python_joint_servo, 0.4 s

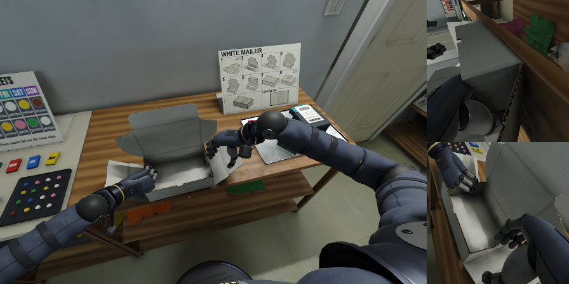R joints 36 51 -46 122 62 -63 14, 449 -125 135, -7 14 -99, 73 69 4, 54, tips 15 12 124, 21 81 125, 4 82 125, -13 82 122, -27 83 110. L joints 26 52 -62 109 25 -15 -47, 516 137 38, 85 -4 -52, 9 99 6, 0, tips 16 -39 125, 22 -52 126, 4 -51 123, -13 -49 121, -27 -48 109. Torso joints 728. Base. Head -14 50. Camera 123 -20 635, 62 -16 -77, -24 -97 0
right.servo_j([0.629, 0.893, -0.810, 2.126, 1.077, -1.096, 0.248])
right.gripper.move(0.054)
right.move_thumb(0.015, 0.012, 0.124)
right.move_index(0.021, 0.081, 0.125)
right.move_middle(0.004, 0.082, 0.125)
right.move_ring(-0.013, 0.082, 0.122)
right.move_little(-0.027, 0.083, 0.110)
left.servo_j([0.450, 0.915, -1.078, 1.907, 0.432, -0.271, -0.824])
left.gripper.move(0.000)
left.move_thumb(0.016, -0.039, 0.125)
left.move_index(0.022, -0.052, 0.126)
left.move_middle(0.004, -0.051, 0.123)
left.move_ring(-0.013, -0.049, 0.121)
left.move_little(-0.027, -0.048, 0.109)
torso.move(0.728)
base.move(0.000, 0.000, 0.000)
head.move(-0.246, 0.873)

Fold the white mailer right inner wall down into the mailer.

right.servo_j([0.483, 1.073, -0.692, 1.964, 1.614, -0.792, -0.461])
right.move_middle(0.004, 0.081, 0.125)
right.move_ring(-0.013, 0.081, 0.122)
left.servo_j([0.417, 0.900, -1.059, 1.881, 0.393, -0.244, -0.832])
left.move_thumb(0.019, -0.071, 0.109)
left.move_index(0.019, -0.032, 0.117)
left.move_middle(0.004, -0.047, 0.121)
left.move_ring(-0.012, -0.045, 0.119)
